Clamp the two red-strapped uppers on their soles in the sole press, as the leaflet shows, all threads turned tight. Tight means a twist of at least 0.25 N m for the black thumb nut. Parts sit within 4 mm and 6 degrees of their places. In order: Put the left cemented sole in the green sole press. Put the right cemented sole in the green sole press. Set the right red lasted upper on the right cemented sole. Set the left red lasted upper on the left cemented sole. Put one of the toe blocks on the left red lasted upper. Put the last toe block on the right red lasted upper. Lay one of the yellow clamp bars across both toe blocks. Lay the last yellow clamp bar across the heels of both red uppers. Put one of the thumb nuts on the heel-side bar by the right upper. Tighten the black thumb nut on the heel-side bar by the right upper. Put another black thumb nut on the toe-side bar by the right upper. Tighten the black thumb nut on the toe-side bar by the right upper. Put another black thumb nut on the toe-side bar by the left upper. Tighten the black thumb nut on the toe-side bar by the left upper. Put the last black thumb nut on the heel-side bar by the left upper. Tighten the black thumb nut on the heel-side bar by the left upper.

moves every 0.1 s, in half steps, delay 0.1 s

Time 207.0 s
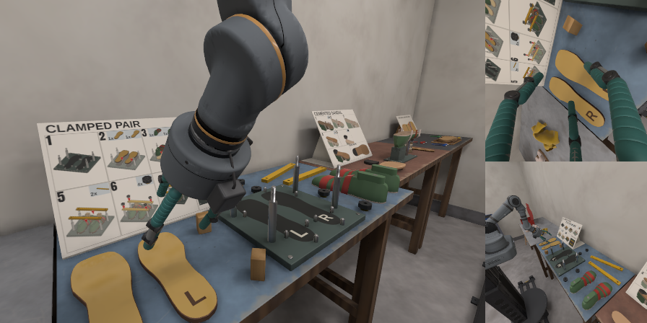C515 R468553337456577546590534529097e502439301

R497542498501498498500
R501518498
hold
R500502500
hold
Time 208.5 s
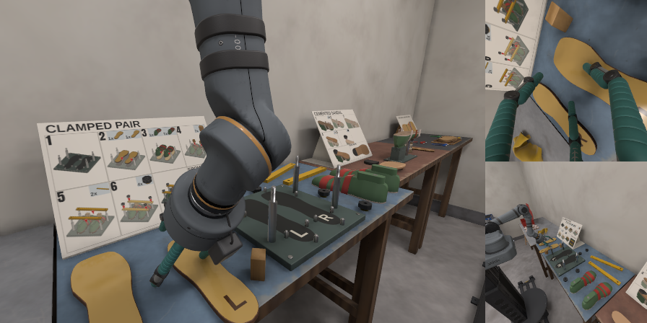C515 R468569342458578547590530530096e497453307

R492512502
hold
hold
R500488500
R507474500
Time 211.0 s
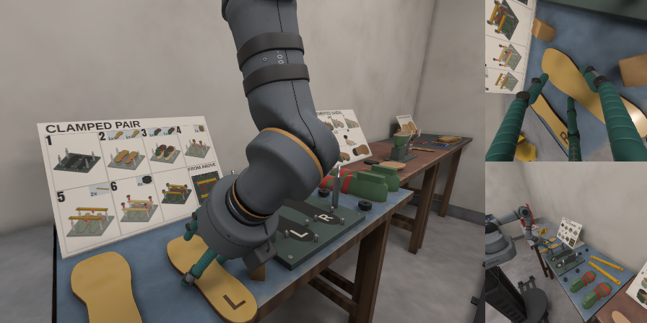C515 R479570341457577547590532530076e504455313

R494502501
R494486501
R494456501
R499424502
R504404505
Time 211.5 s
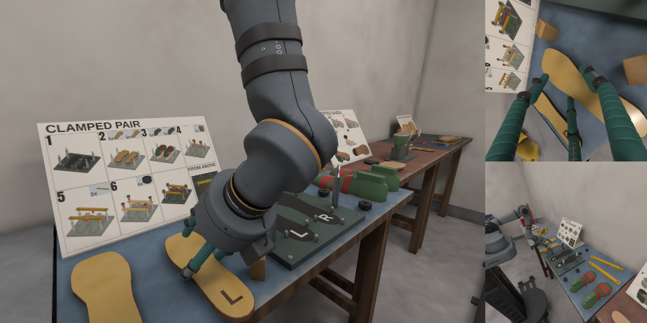C515 R478564341456577547590533530075e506446311

R511396513
R522400530e560398483
R536408545500500500500e581410482
R550420561e587430492
R558436573e581448505
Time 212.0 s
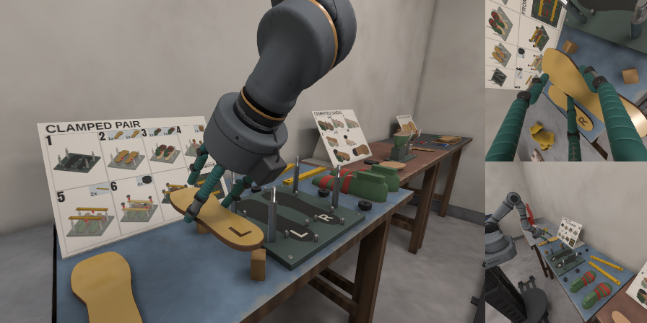C515 R484538348456577546590533530075e523421307

R564454584501500498500e568466523
R569468587
R571480588
R571490588
R569504587
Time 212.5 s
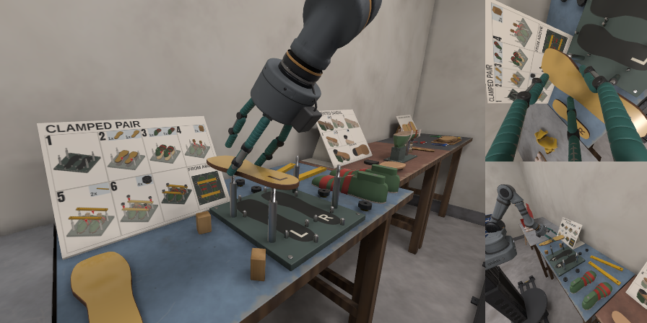C515 R503528370457578546590532530075e539415319

R565522582
R548550560
R521582527
R504600505503500499500
R500600496
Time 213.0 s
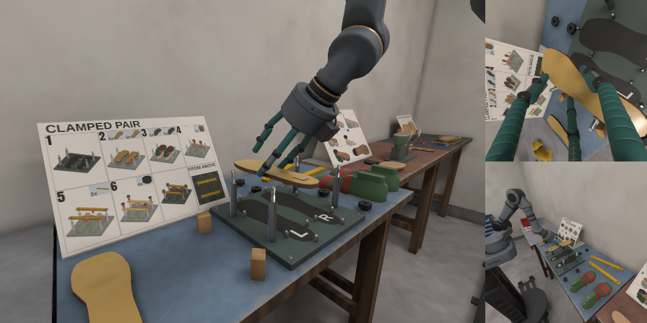C515 R515542386456577546589533530075e546430338

R500582496
R499558497
R499534497
R499514497
hold
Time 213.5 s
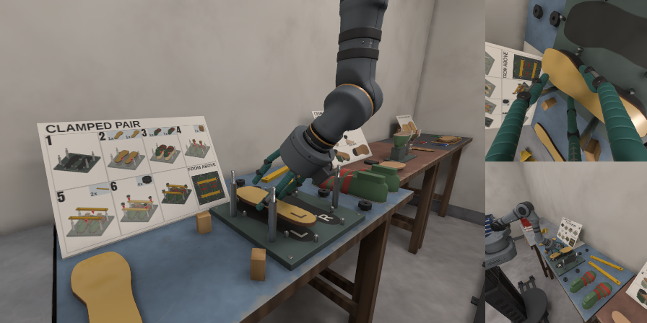C515 R515558385456577547590532531075e546443343

hold
hold
hold
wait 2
R500508500
R503516499
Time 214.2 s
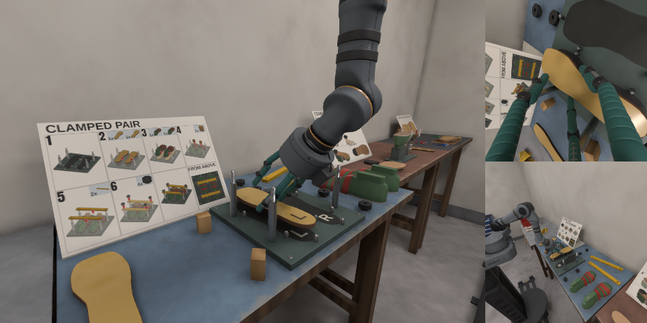C515 R515559385457577546590532531075e546444343

R503518499
R502516501
R500518500
R498518499
R498518499
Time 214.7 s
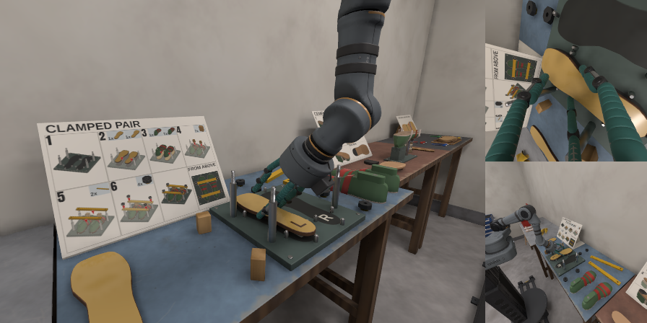C515 R515564385457577546590532531075e547449345

R500514500
R502508501
hold
R500502500
hold
R500502500500500500512
